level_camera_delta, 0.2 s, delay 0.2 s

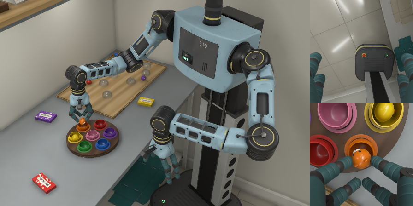R -310 981 1219, 0 100 0, -98 0 -20, 23, tips 18 -19 131, 19 20 131, -19 8 128, -19 -8 128. L 39 916 857, 0 100 0, -64 0 77, 112, tips 19 66 131, 19 -66 131, -19 -66 131, -19 66 131. Base. Camera 1051, 1 59 80, 100 -2 0

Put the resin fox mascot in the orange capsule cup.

R501505497514500502485t500505498i500491497m500500499r500500500 L500500500500500500500 B500500500
